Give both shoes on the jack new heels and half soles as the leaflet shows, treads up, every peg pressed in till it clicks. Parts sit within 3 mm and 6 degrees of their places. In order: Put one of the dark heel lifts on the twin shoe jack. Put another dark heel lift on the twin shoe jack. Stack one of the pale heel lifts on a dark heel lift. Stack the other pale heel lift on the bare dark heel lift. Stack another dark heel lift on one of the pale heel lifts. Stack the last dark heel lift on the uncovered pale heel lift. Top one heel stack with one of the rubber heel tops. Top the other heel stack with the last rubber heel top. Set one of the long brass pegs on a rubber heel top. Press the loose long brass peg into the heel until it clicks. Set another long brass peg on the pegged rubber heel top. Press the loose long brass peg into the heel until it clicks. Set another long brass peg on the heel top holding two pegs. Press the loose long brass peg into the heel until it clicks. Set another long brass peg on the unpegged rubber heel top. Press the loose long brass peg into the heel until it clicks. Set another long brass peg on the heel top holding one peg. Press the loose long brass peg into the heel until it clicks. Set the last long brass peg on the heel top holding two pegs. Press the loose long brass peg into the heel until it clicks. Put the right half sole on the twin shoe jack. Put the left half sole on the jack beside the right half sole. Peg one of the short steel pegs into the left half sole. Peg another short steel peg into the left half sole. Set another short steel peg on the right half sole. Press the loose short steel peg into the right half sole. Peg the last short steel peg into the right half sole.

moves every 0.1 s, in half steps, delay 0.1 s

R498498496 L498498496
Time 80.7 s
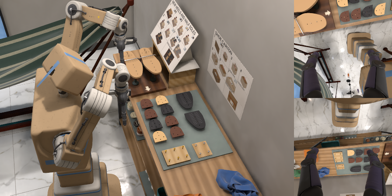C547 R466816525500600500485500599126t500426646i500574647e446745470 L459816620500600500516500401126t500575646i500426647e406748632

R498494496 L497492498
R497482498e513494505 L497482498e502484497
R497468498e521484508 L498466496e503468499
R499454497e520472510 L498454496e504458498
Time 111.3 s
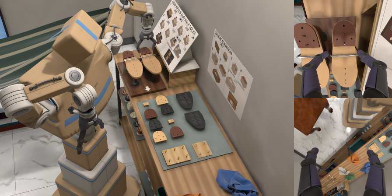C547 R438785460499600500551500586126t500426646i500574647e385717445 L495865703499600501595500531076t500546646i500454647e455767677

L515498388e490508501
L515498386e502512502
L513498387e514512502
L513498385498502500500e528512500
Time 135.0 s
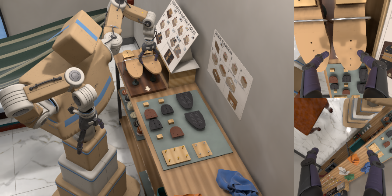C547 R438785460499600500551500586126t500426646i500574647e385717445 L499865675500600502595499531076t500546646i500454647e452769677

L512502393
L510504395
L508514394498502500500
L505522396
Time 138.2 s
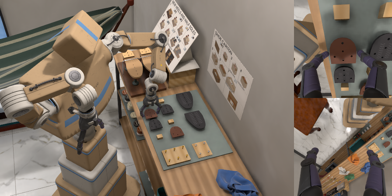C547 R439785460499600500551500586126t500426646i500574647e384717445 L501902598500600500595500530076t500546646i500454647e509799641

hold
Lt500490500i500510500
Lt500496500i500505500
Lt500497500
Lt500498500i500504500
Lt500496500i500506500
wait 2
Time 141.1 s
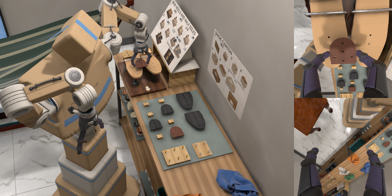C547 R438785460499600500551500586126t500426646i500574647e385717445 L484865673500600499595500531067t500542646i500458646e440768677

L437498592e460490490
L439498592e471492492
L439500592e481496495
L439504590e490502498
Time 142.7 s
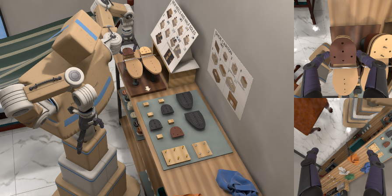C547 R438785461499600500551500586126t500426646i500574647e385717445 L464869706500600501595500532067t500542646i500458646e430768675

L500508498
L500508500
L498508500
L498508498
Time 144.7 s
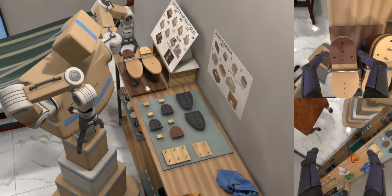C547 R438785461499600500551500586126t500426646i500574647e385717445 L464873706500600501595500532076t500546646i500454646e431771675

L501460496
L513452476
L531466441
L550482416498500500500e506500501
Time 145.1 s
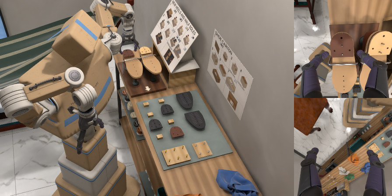C547 R438785461499600500551500586126t500426646i500574647e385717445 L466866702500600502595499532076t500546646i500454646e430767674

L557492406
L557498406
L558498404
L559498406
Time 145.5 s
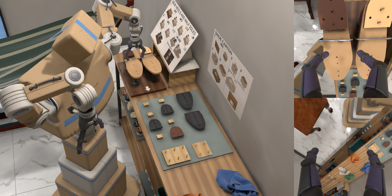C547 R438785461499600500551500586126t500426646i500574647e385717445 L478865683500600501595500532076t500546646i500454646e432767675

L556498405e558518511
L556498405e568520510
L556496405e582518506
L555498407498502500500e597508498
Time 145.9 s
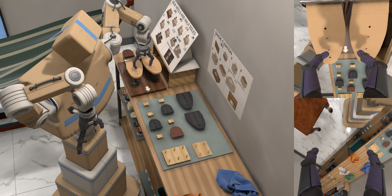C547 R438785460499600500551500586126t500426646i500574647e385717445 L491865663500600502595500532076t500546646i500454646e445769677

L556502403e604508492
L550508403e608516482
L548512404e609526473
L546518404e606532466
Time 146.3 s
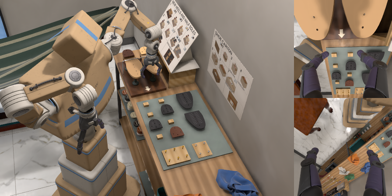C547 R439785460499600500551500586126t500426646i500574647e385717445 L503867643500600501595500531076t500546646i500454646e466772676

L543522407
L540526403498500500500
L538528403
L538530405
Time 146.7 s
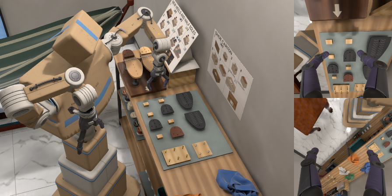C547 R439785460499600500551500586126t500426646i500574647e384717445 L512873623499600500595501531076t500546646i500454646e489779666

L538530405
L538528403e574526416
L540530403500502498500
L541528407
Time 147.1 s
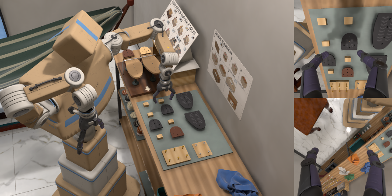C547 R439785460499600500551500586126t500426646i500574647e384717445 L521880602499600500595501531076t500546646i500454646e506787650

L537530407
L538530405
L538528405
L539528407
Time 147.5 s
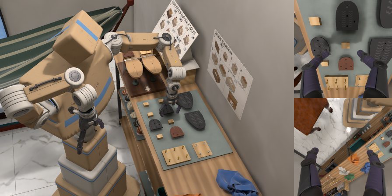C547 R439785460499600500551500586126t500426646i500574647e384717445 L530887583499600501595501530076t500546646i500454646e516792630

L540530405
L531524423
L519514451
L509504478
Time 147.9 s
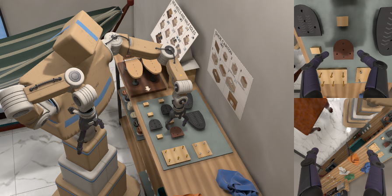C547 R439785460499600500551500586126t500426646i500574647e384717445 L537893565499600501595501530076t500546646i500454646e519798609

hold
hold
hold
hold
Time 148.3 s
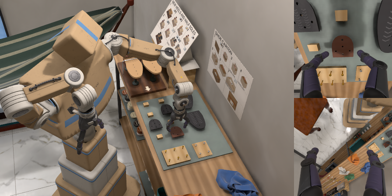C547 R438785460499600500551500586126t500426646i500574647e384717445 L538893563500600500595500530076t500546646i500454646e519798606

L496516501498502500500
L496534501
L496538503
L496530503500500498500
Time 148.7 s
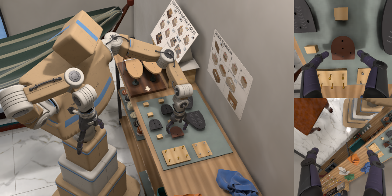C547 R438785460499600500551500586126t500426646i500574647e384717445 L538898563499600500596501529076t500546646i500454646e519800606

L498516500
L498504500
hold
hold
Lt500495500i500506500
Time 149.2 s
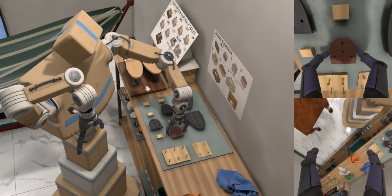C547 R438785460499600500551500586126t500426646i500574647e384717445 L538902563500600499596500529076t500546646i500454646e518803605

hold
Lt500495500
Lt500499500i500502500
Lt500496500i500506500
hold
Li500507500
Lt500496500
L498492500
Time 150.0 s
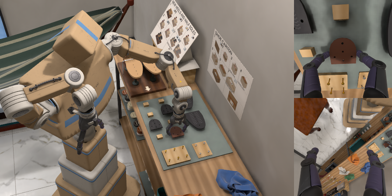C547 R438785460499600500551500586126t500426646i500574647e384717445 L538902563500600499596500529068t500543646i500458646e518803605

L498472500
L495450505
L484440529
L474440555
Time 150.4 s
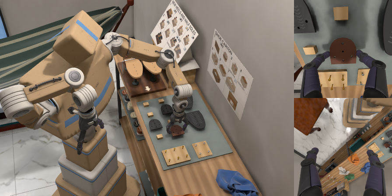C547 R438785460499600500551500586126t500426646i500574647e384717445 L538897564500600499596500529067t500543646i500459647e519800607

L463450578
L459462591e486468595
L454466600
L454466598
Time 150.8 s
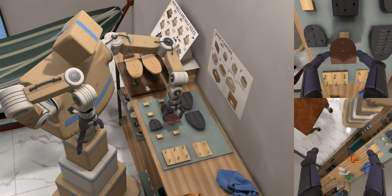C547 R438785460499600500551500586126t500426646i500574647e384717445 L531886579501600499596499529067t500543646i500459647e518794625

L454464600
L454464598
L454466598
L454466600
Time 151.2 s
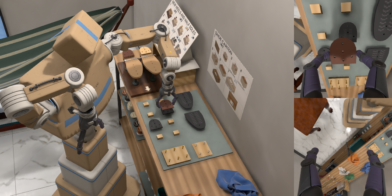C547 R438785460499600500551500586126t500426646i500574647e384717445 L522880599501600499596499529067t500543646i500459647e509788646

L456466596500498502500
L454464598
L454464600
L456466598
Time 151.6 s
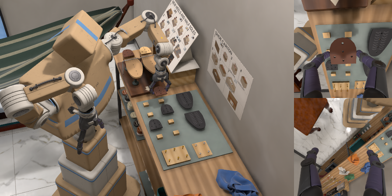C547 R439785460499600500551500586126t500426646i500574647e384717445 L513873621500600499595500530067t500543646i500459647e492780664

L459470601e398472548
L463476603
L467482604
L472484609
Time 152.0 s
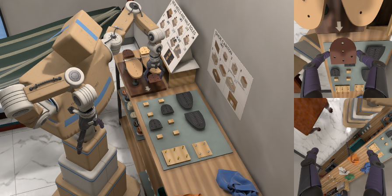C547 R438785460499600500551500586126t500426646i500574647e384717445 L505867642500600499595500530067t500543646i500459647e470774675

L476490611502500500500
L480494608e446490506
L482496610
L481496612502498500500
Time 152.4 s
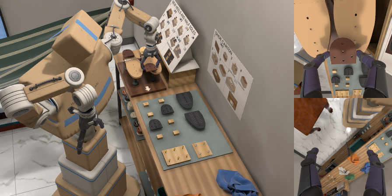C547 R438785460499600500551500586126t500426646i500574647e385717445 L500865665500600499595501530067t500543646i500459647e455769677

L481498612
L480496610
L483496612
L481498612
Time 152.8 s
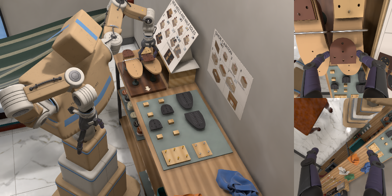C547 R438785460499600500551500586126t500426646i500574647e385716444 L497865689499600499595501531067t500543646i500459647e452767677

L482504608
L482508598
L488512565
L494512529
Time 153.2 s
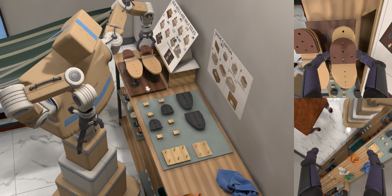C547 R438785460500600500551500586126t500426646i500574647e385716444 L493867712500600498595501531067t500543646i500459647e460769677

L497508507
hold
hold
L500496498502500500500
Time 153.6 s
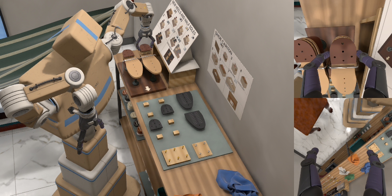C547 R438785460499600500551500586126t500426646i500574647e385717444 L492869716500600499595501531067t500543646i500459647e463771677

hold
hold
hold
hold
L495498497
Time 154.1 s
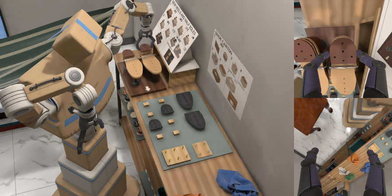C547 R438785460499600500551500586126t500426646i500574647e385716444 L493869716500600500595500531067t500543646i500459647e462771677

hold
hold
hold
L498498498500500498500
L497500496
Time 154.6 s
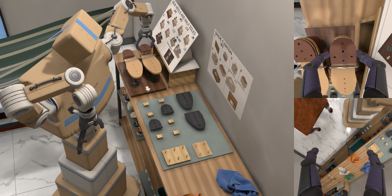C547 R438785460499600500551500586126t500426646i500574647e385716444 L493869715500600500595500531067t500543646i500459647e462771677

L495504497
L496506499
L498506498
L498508498
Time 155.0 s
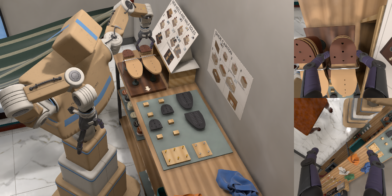C547 R438785460499600500551500586126t500426646i500574647e385716444 L492870715500600500595500531067t500543646i500459647e462772677

L498508498
L498508498e500516502
L498504498
L498500498
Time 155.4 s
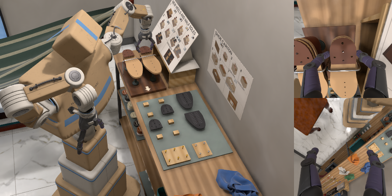C547 R438785460499600500551500586126t500426646i500574647e385717444 L492873715501600500595500531067t500543646i500459647e462774677

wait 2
Lt500498500i500503500
Lt500501500i500500501
Lt500502500i500498500
Lt500504500i500496500
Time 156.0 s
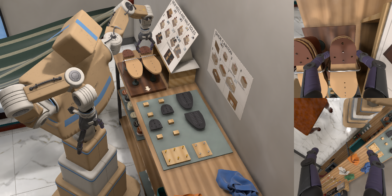C547 R438785460499600500551500586126t500426646i500574647e385717445 L492873715500600500595500531069t500543646i500458647e462775677

hold
Lt500502500
hold
hold
L498484498
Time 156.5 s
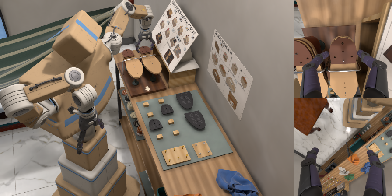C547 R438785460499600500551500586126t500426646i500574647e385717445 L493873715500600500595500531076t500547646i500455647e462775677

L497458494
L501452469
L507466428
L511484401
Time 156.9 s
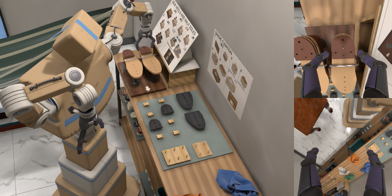C547 R439785461499600500551500586126t500426646i500574647e385717445 L493867713500600500595500531076t500547646i500454647e459770677

L514494391
L515498384
L515498386e490510501
L515498384
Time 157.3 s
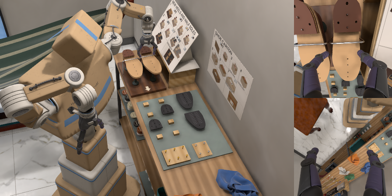C547 R438785460499600500551500586126t500426646i500574647e385717445 L496865691500600501595499531076t500547646i500454647e451767677

L515498384
L515498386
L517498386
L517504388
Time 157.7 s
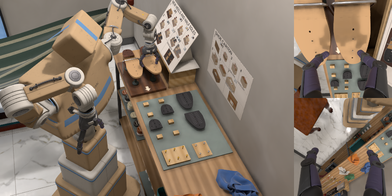C547 R438785460499600500551500586126t500426646i500574647e385717445 L500865667501600501595499531076t500547646i500454647e454769677

L522510391
L527520395
L533532400498502500500
L539542407
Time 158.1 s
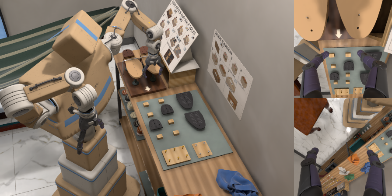C547 R439785460499600500551500586126t500426646i500574647e385717445 L505868644501600501595499531076t500547646i500454647e470773675

L544548416
L546554418
L547556420
L547556422
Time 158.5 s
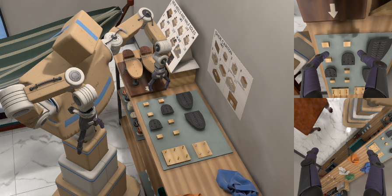C547 R439785460499600500551500586126t500426646i500574647e384717445 L515879626500600500595500530076t500547646i500454647e491781665

L547556420e575536420
L537544436e556526431
L526526458e532522455
L508510483e513514478
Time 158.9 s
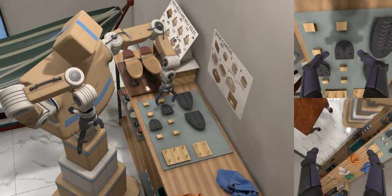C547 R439785460499600500551500586126t500426646i500574647e384717445 L525891610500600500595500530076t500547646i500454647e506789649

L499500494
hold
L498498500500500500500
hold
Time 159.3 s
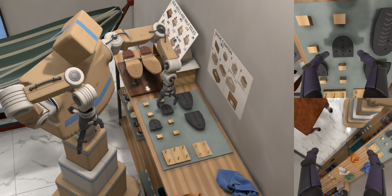C547 R438785461499600500551500586126t500426646i500574647e384717445 L526893607501600500595499530076t500547646i500454647e508790647

hold
L498516498
L498534498500502500500
L498538500
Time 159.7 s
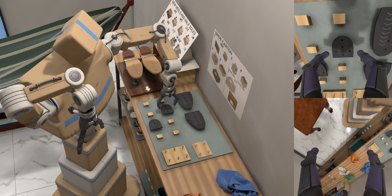C547 R438785460499600500551500586126t500426646i500574647e384717445 L526894607500600500595500530076t500547646i500454647e508791646

L498532500
L498518498
L498504498
hold
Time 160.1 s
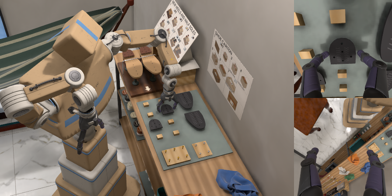C547 R439785460499600500551500586126t500426646i500574647e384717445 L526902607500600500596500529076t500547646i500454647e509795644

hold
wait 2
Lt500489500i500510500
Lt500496500i500505500
Lt500497500
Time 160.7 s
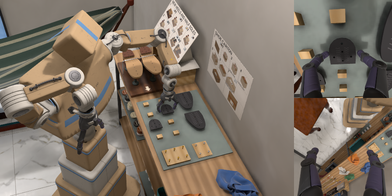C547 R439785460499600500551500586126t500426646i500574647e384717445 L526902607500600500596500529072t500544646i500456647e509795644

Lt500498500i500504500
Lt500496499i500506499
hold
Lt500496499i500506499
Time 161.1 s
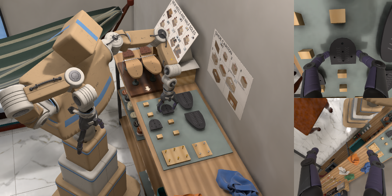C547 R439785460499600500551500586126t500426646i500574647e384717445 L526902607500600500596500529067t500542646i500458647e509795644

hold
L496484499
L496460501
L491440509
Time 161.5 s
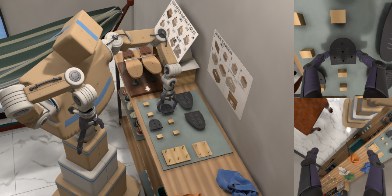C547 R439785460499600500551500586126t500426646i500574647e384717445 L526900607500600500596500529067t500542646i500459646e509794644

L480432527
L469430547
L457436563
L449440575500498502500
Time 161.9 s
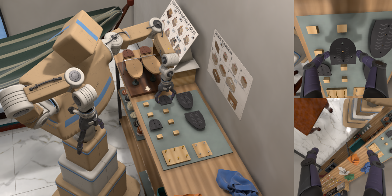C547 R439785460499600500551500586126t500426646i500574647e384717445 L522886615501600500596499529067t500542646i500459646e503787653

L447440577
L447442579
L447444579
L446448581e396474550
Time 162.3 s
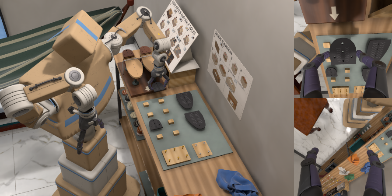C547 R438785460499600500551500586126t500426646i500574647e384717445 L511874631500600500595500530067t500542646i500459646e487779668

L444458583
L440468588
L440476588500500500500
L441484590e398480509
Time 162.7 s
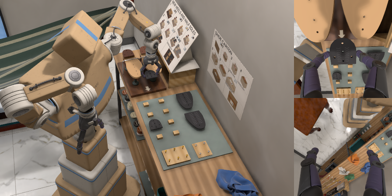C547 R438785460499600500551500586126t500426646i500574647e384717445 L499866649500600500595500530067t500542646i500459646e464773676

L441492592e407486502
L441498592e420486496
L439498592502498500500e426488493
L439496592
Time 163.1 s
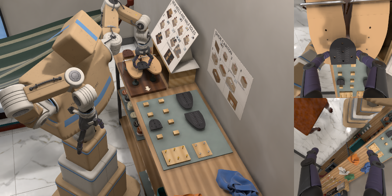C547 R438785460499600500551500586126t500426646i500574647e385717445 L487865669500600499595500530067t500542646i500459646e443769677

L439496592
L439496594
L439496594
L441500592e483500494
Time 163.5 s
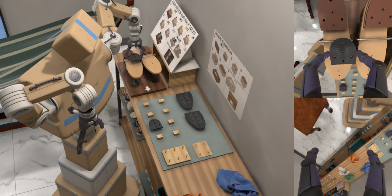C547 R438785460499600500551500586126t500426646i500574647e385716444 L475865688500600499595500531067t500542646i500459646e432766675

L441506590e494510499
L454510572
L475512538
L494512511
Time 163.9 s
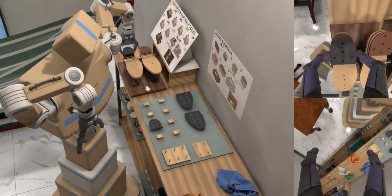C547 R438785461499600500551500586126t500426646i500574647e385717445 L464867705500600499595500531067t500542646i500459646e430767675

hold
hold
L498496498
hold
